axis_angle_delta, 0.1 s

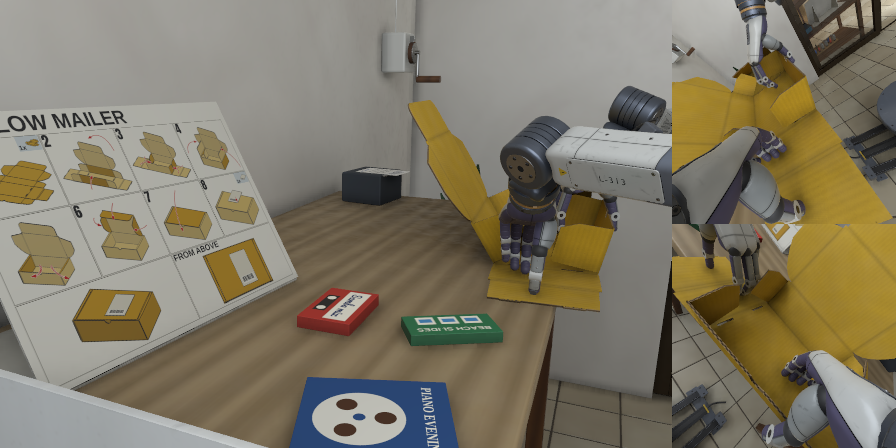R 495 -49 817, -16 -5 -99, 93 32 -17, 72, tips 15 3 124, 21 90 125, 4 90 125, -12 90 121, -27 91 109. L 557 208 797, 1 -1 -100, -13 99 -1, 71, tips 15 -4 124, 21 -91 125, 4 -89 125, -12 -90 121, -27 -88 110. Base. Camera 484 1091 1079, 40 -89 -24, -91 -41 0

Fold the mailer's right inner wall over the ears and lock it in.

right position: 0.6 0.1 -1.5; rotation: 0.36 -0.87 -0.33 0.1; gripper: 7.1; thumb: 0.0 0.1 0.0; index: 0.0 0.0 0.0; middle: 0.0 0.0 0.0; ring: 0.0 0.0 0.0; little: 0.0 0.1 0.0
left position: 0.0 0.2 -1.2; rotation: 0.70 0.71 0.01 0.6; gripper: 7.7; thumb: -0.3 0.3 0.0; index: 0.0 -0.2 -0.1; middle: -0.1 -0.4 0.1; ring: 0.0 0.0 0.0; little: -0.1 -0.4 -0.2
